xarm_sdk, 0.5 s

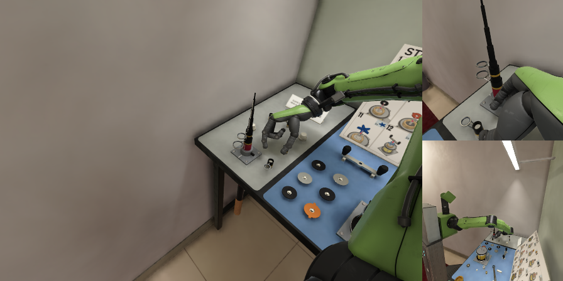R 406 -409 53, -40 55 -74, 80 60 1, 22, tips 15 21 124, 15 73 125, 7 43 74, -10 41 66. Base. Head -27 44. Camera 123 -64 484, 64 -32 -70, -46 -89 -2
arm.set_servo_cartesian([405.8, -408.6, 52.5, 179.1, -42.6, 127.6])
arm.set_gripper_position(193)
arm.move_thumb(15.2, 21.2, 124.4)
arm.move_index(15.2, 72.6, 125.1)
arm.move_middle(6.7, 43.4, 73.7)
arm.move_ring(-9.9, 40.6, 65.6)
base.move(0.0, 0.0, 0.0)
head.move(-27.4, 43.9)

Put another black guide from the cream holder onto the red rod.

arm.set_servo_cartesian([389.6, -389.8, 27.9, 180.1, -42.6, 130.9])
arm.move_thumb(15.3, 21.1, 124.3)
arm.move_middle(6.6, 43.5, 72.9)
arm.move_ring(-9.9, 40.5, 65.0)
